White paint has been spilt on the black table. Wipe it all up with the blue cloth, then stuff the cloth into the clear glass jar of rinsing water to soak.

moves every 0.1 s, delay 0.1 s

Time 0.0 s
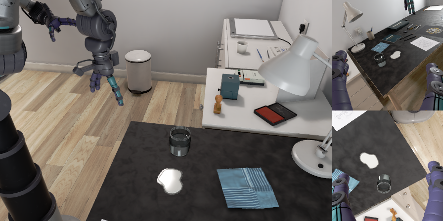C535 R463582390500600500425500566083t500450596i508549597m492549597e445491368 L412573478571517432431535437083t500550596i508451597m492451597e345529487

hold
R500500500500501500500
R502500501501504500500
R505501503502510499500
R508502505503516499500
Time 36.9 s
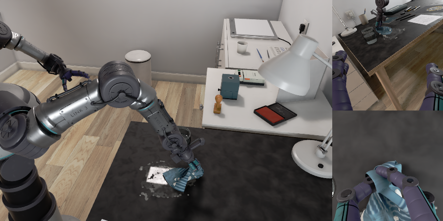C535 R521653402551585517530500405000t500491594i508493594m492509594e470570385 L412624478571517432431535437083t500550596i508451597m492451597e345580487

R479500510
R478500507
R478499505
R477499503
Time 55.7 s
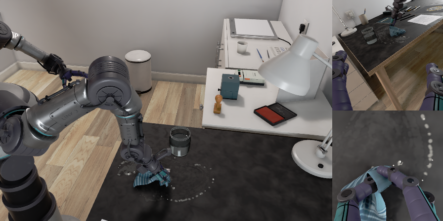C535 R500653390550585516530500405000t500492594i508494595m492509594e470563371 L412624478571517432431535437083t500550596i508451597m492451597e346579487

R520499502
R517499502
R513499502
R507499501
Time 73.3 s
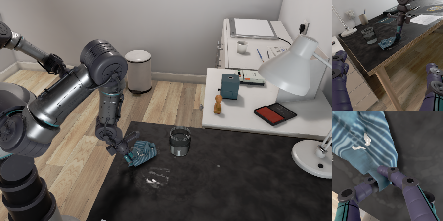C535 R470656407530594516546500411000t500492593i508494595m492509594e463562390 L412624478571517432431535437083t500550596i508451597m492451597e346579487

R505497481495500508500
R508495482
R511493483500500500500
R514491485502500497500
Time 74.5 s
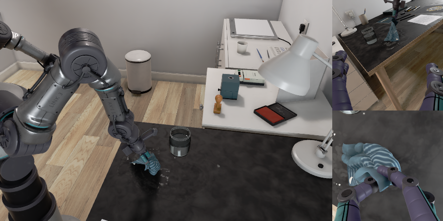C535 R486639396537591519546500411000t500492593i508494595m492509594e455548374 L412624478571517432431535437083t500550596i508451597m492451597e346579487

R513474507502500495500
R513474507503500495500
R512474508503500495500
R512473510
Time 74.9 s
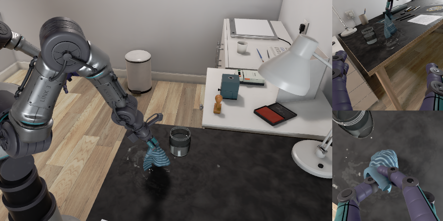C535 R491628399543587522546500411000t500492593i508494595m492509594e448543375 L412624478571517432431535437083t500550596i508451597m492451597e346579487

R512471513
R512471514
R512471514
R512472514
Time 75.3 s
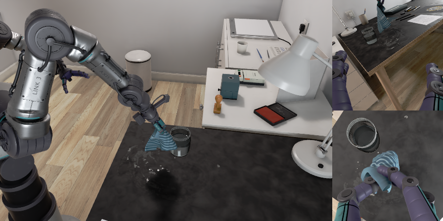C535 R497616405544587523546500411000t500492593i508494595m492509594e439541382 L412624478571517432431535437083t500550596i508451597m492451597e346579487

R511473514
R509479511501500499500
R506486508
R503492504500500500500
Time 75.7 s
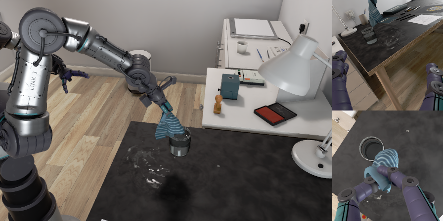C535 R500607410544587523546500411000t500492593i508494595m492509594e436541386 L412624478571517432431535437083t500550596i508451597m492451597e346579487

R501497501
hold
hold
hold
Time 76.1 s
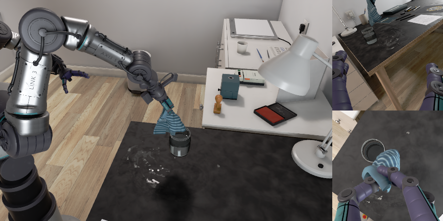C535 R501606410544587523546500411000t500492593i508494595m492509594e436541387 L412624478571517432431535437083t500550596i508451597m492451597e346579487

hold
hold
hold
hold
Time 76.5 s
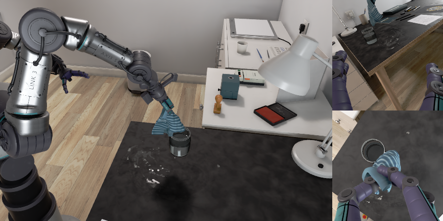C535 R501606410544587523546500411000t500492593i508494595m492509594e436541387 L412624478571517432431535437083t500550596i508451597m492451597e346579487

hold
hold
hold
hold
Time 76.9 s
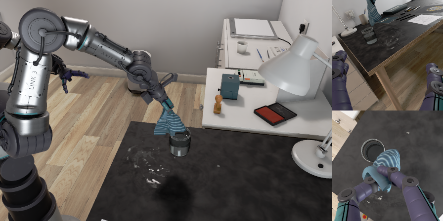C535 R501606410544587523546500411000t500492593i508494595m492509594e436541387 L412624478571517432431535437083t500550596i508451597m492451597e346579487

hold
hold
hold
hold
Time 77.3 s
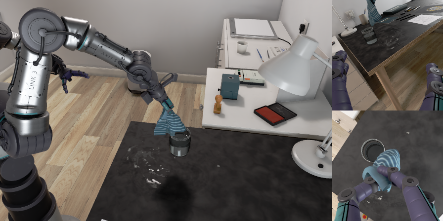C535 R501606410544587523546500411000t500492593i508494595m492509594e436541387 L412624478571517432431535437083t500550596i508451597m492451597e346579487

hold
hold
hold
hold
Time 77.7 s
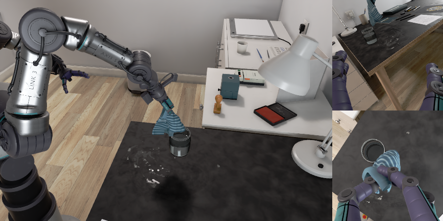C535 R501606410544587523546500411000t500492593i508494595m492509594e436541387 L412624478571517432431535437083t500550596i508451597m492451597e346579487

hold
hold
hold
hold
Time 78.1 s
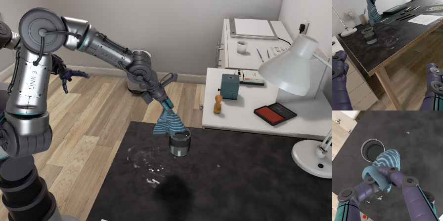C535 R501606410544587523546500411000t500492593i508494595m492509594e436541387 L412624478571517432431535437083t500550596i508451597m492451597e346579487

hold
hold
hold
hold
